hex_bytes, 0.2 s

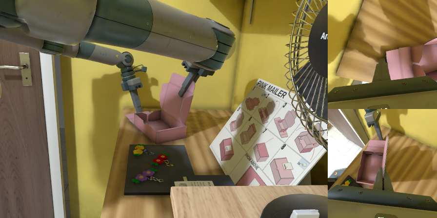R 87 249 1025, -39 86 32, 83 17 53, 2. L -98 398 1208, 31 94 -11, 51 -26 -82, 0. Base. Camera 416, 1 30 96, 100 -5 0

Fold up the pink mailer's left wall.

800800800800800800FFF7FE89280B800800800FFF800800800
